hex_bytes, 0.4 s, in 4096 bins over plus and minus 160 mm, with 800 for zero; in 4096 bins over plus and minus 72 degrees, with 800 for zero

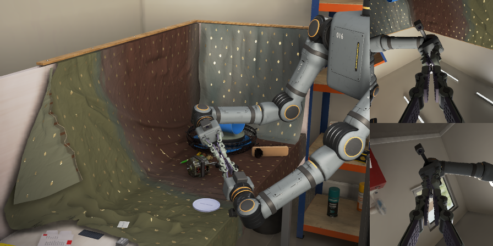R 107 624 1590, 24 25 -94, 91 -40 12, 6. L 120 637 1537, -24 -25 94, -96 -6 -26, 6. Camera 906, 0 31 95, 100 1 0

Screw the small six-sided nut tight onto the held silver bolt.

8038038078037FED3BFFF7FC7FB8057F7800D3AFFF
